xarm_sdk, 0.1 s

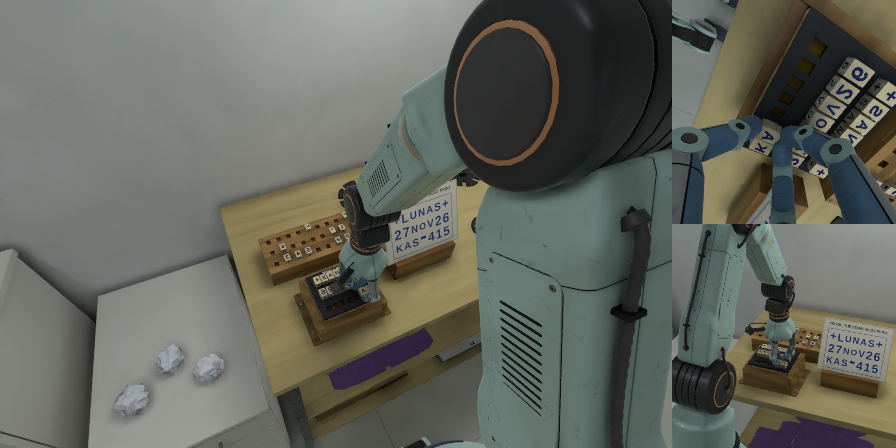R 376 -26 104, 5 0 -100, 100 0 5, 12, tips 0 -30 146, 5 2 147, -6 2 147. Base. Camera 46 177 705, 63 -28 -73, -41 -91 0
arm.set_servo_cartesian([375.8, -26.4, 103.7, 177.2, 0.0, 90.2])
arm.set_gripper_position(71)
arm.move_thumb(0.0, -29.9, 146.1)
arm.move_index(5.4, 1.8, 147.0)
arm.move_middle(-6.0, 1.8, 146.9)
base.move(0.0, 0.0, 0.0)

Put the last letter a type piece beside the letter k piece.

arm.set_gripper_position(104)
arm.move_thumb(0.0, -34.9, 146.1)
arm.move_index(7.4, 3.8, 147.0)
arm.move_middle(-7.0, 3.8, 146.9)
base.move(-0.1, 0.0, 0.0)
